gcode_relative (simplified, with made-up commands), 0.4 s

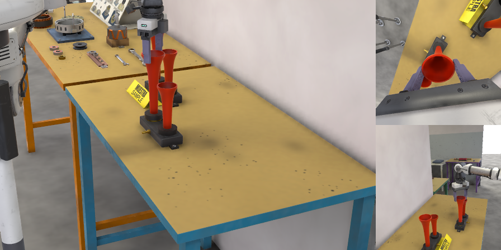R 783 -44 239, 0 -1 -100, 97 22 -1, 71. Base. Camera -635 -1184 826, 74 53 -41, 58 -81 1

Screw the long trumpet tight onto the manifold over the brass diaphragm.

G91 G1 X0.0 Y-0.7 Z-0.8 A0.2 B-0.1 C-10.7 S66.8
